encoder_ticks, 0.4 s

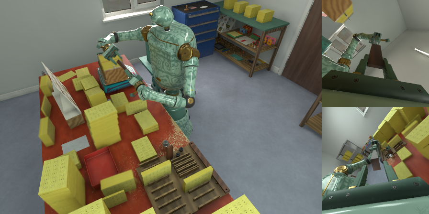R joints 76 56 -62 112 153 -55 0, 431 -81 479, 0 97 -25, 78 -15 -60, 46. L joints 36 34 -31 106 156 -60 72, 432 56 443, -4 -96 27, 63 19 76, 39. Torso joints 388. Base. Camera 927 1085 1156, -43 -59 -68, -79 62 -4
2908,2689,1348,3327,3785,1420,2048,46,2458,2438,1699,3259,3818,1361,2865,39,388,0,0,2048

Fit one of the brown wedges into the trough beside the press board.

2905,2661,1338,3334,3736,1456,2068,46,2458,2438,1699,3259,3818,1361,2864,29,388,0,0,2048
